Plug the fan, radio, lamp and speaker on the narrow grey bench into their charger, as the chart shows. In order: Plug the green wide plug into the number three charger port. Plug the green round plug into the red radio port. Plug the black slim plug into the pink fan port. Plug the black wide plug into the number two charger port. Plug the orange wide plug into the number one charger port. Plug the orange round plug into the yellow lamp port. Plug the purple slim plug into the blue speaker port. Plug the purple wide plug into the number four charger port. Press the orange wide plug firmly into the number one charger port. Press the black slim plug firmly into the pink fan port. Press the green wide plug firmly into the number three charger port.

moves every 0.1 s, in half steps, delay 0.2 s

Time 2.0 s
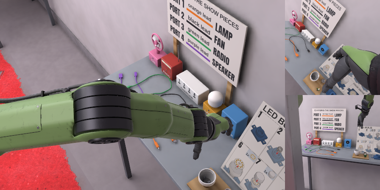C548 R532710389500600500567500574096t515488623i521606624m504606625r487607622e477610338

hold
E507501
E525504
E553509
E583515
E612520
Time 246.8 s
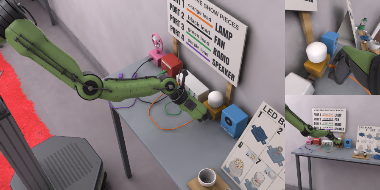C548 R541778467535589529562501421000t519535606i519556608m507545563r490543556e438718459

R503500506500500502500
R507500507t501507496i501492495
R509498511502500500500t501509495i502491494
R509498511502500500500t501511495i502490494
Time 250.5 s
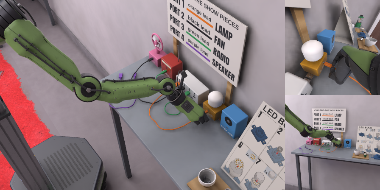C548 R539779466536589529557504418000t517537606i519555609m507543569r490540561e436719458

R518492516502498498500t504522486i505479484m500500497r500501497
R518492518502498498500
Ri505478483m500500497r500501498
R516492514502498496500
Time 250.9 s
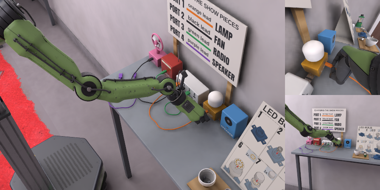C548 R539779467536588530558504418000t515537606i518556609m507543566r490541558e437719459

R516492514m500501498r500501498
R516492514502498498500
hold
hold
R512494513
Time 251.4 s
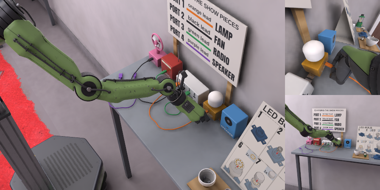C548 R539779467537588531558504419000t515537606i518556609m507544563r490542556e437719459

R509494509
R509492505500500498500
R511490505
R511488505
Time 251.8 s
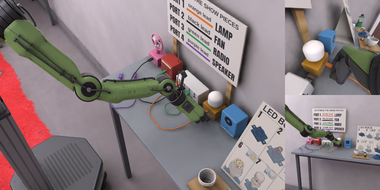C548 R539779467537588531558504418000t515537606i518556610m507544563r490542556e436719458

R513486507
R515488510
R518488514
hold
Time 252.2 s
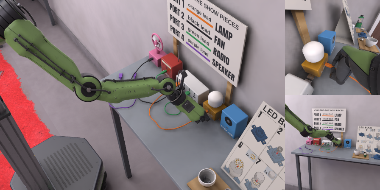C548 R540778466537588530558504418000t514537606i518555609m507544563r490542556e436719458

R513494511
hold
hold
hold
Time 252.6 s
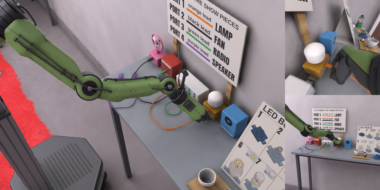C548 R540778467537588530558504418000t514537606i518555610m507544563r490542556e437718459

R505496505t506519487i505480485r500500501
R500498500500500500500t504509494i502492492m500499504r500499504
R498500498t503496500i499506497m500499509r500498508
R496496496498502500500t503491500i499511498m499500508r500499507
R491478493498502498500t502489501i498512500m499500506r500499506
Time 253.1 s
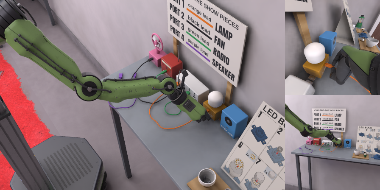C548 R540778467537588530558504418000t515537606i518556609m507544565r490542558e437719458

R479464488496504496500i499508501r500500504
R455462475494506497500t500497500i500502500m500500502
R429470462494510497500m500500502r500500501
R406484455494514497500t500501500i500499500
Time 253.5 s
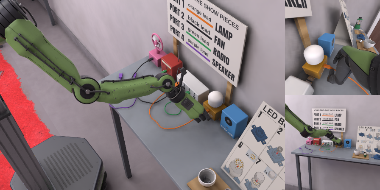C548 R537773465539588527556501417014t518527606i517568608m506543573r490540566e432720450

R392492452496516498500
R384496451494516501500
R383498449494518501500
R383498447494520501500
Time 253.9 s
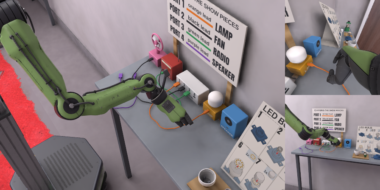C548 R516769455544588519547496412013t518527606i517567608m506543574r490540566e418716429

R383498447492522501500
R381498448492522503500
R385498449492522501500
R406498457494518501500
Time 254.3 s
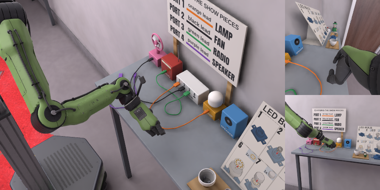C548 R491768443545589508533491406013t518527606i517567608m506543574r490540566e409704413

R434500469494514501500
R466502484
R489502495
R498502500
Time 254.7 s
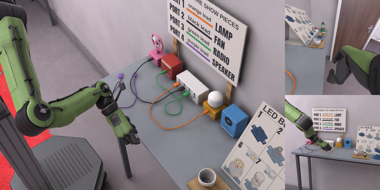C548 R473767434546589499522488403013t518527606i517567608m506543574r490540566e406696407

hold
hold
hold
B500500502
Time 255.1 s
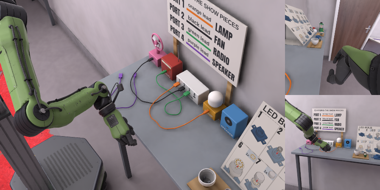C548 R473767434545589499522487403013t518527606i517567608m506543574r490540566e406696407

B500500508
B500500517
B500500527
B500500536
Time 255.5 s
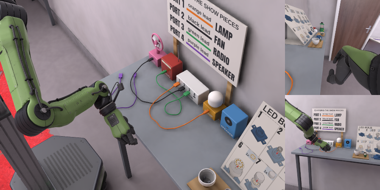C548 R474767437545589500524487404013t518527606i517567608m506543574r490540566e408696409

B499500544
R500500502 B499500551
R500498502500500500500 B500500557
B500500564
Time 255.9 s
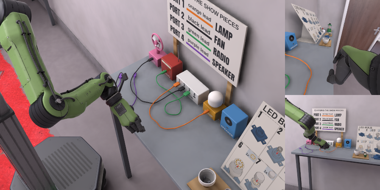C548 R482767454545589505536487408013t518527606i517567608m506543574r490540566e419696418

R502500504 B499500570
B499500574
B500500578
B500500580
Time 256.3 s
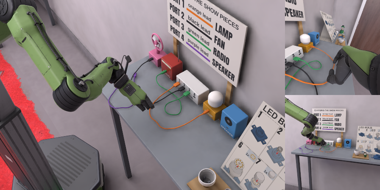C548 R489767484543589514554487417013t518527606i517567608m506543574r490540566e435696435

B499500582
B499500583
B500500583
B500500581
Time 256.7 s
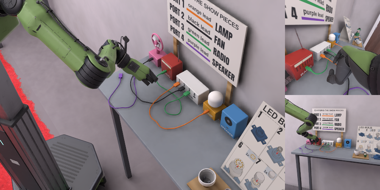C548 R489767520538589524573487432013t518527606i517567608m506543574r490540566e448697460

B499500578
B499500575
B499500571
B500500565
